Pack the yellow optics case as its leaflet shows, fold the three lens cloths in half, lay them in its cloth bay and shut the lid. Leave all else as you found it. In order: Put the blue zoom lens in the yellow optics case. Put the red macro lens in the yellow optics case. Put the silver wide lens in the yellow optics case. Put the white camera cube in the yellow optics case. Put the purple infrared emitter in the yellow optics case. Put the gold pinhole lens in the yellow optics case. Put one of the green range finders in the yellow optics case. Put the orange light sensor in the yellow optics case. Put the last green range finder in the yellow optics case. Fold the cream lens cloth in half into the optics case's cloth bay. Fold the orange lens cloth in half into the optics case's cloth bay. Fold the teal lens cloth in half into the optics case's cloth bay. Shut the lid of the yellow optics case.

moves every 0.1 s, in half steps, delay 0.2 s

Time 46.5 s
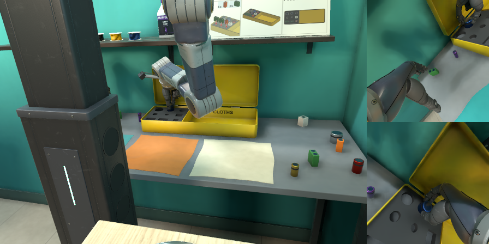C524 R480607538500600506518494598025t515526624i524565625m506566625r490543556l478542551e512570440 L402596534501600500449500414096t515512623i521394624m504394625r487393622l472396602e408575447

hold
R501498497
hold
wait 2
Rt500510498i499495499m500495499
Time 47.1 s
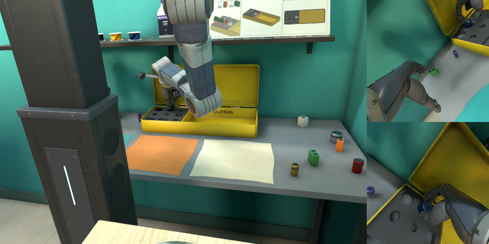C524 R480607538500600506518494598025t515526624i524565625m506566625r490543556l478542551e512570440 L402596534501600500449500414096t515512623i521394624m504394625r487393622l472396602e408575447

Rt500502500i500499500m500499500
Rt500499500i500501500m500501500
Rt500498500i500502500m500502500
Rt500497500i500504500m500504500
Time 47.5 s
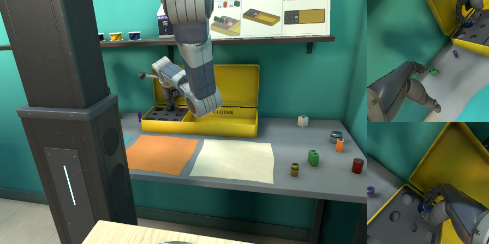C524 R480607538501600506518494598027t515525624i524566625m506566626r490543556l478542551e512570440 L402596534501600500449500414096t515512623i521394624m504394625r487393622l472396602e408575447

Rt500495500i500506500m500506500r500499502l500499501
Rt500497500l501497503
Rr500500505l500499504
Rr500499504l501498504
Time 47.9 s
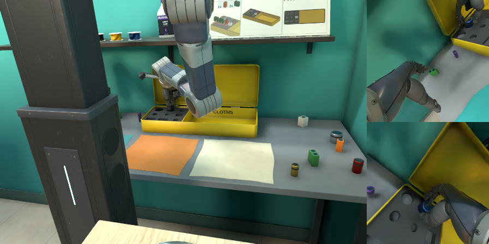C524 R480607538501600506518494598036t515521624i524571625m506572626r490542557l478541551e512570440 L402596534501600500449500414096t515512623i521394624m504394625r487393622l472396602e408575447

Rr500499507l501499505
hold
Rr500499503l500500503
Rr500500502
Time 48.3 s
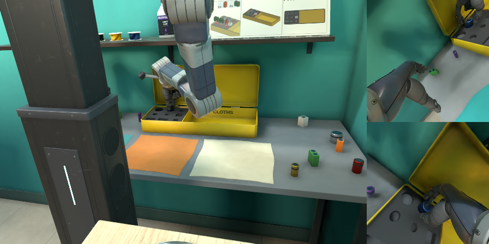C524 R480607538501600506518494598038t515520624i524573625m506573626r490541564l479539557e512570440 L402596534501600500449500414096t515512623i521394624m504394625r487393622l472396602e408575447

Rr500500501
hold
R502496499
R501488497
R503476494i499501500
R508466482
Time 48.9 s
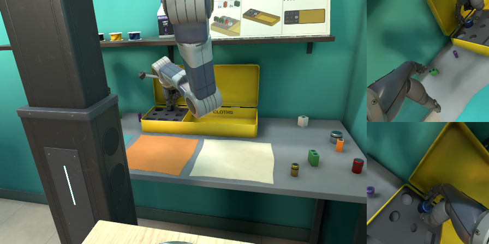C524 R480607538501600506518494598038t515520624i524573625m506573626r490540566l478539559e512570440 L402596534501600500449500414096t515512623i521394624m504394625r487393622l472396602e408575447

R516462463t500498500i500502500m500502500
R528470439502502499500i500502500
R541478422501504497500t500498500i500502500m500503500
R551484419
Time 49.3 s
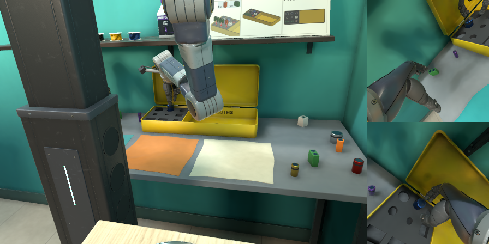C524 R483600532501600507518493598040t515519624i524574626m506574626r490540566l478539559e513571437 L402596534501600500449500414096t515512623i521394624m504394625r487393622l472396602e408575447

R559490426499504498500i500501500
R569498434
R576502439498504497500
R578502438
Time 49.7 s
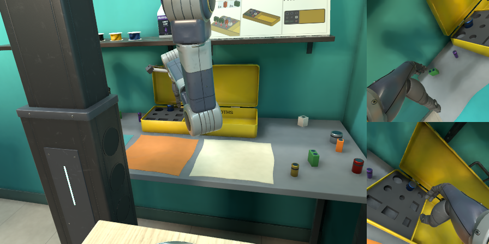C524 R494597516502600507521493598044t515518624i524576626m507577626r490540566l478539559e510576419 L402596534501600500449500414096t515512623i521394624m504394625r487393622l472396602e408575447

R576500439500502496500t500499500
R576500439500504496500
R577500441498504497500
R577500441498504497500
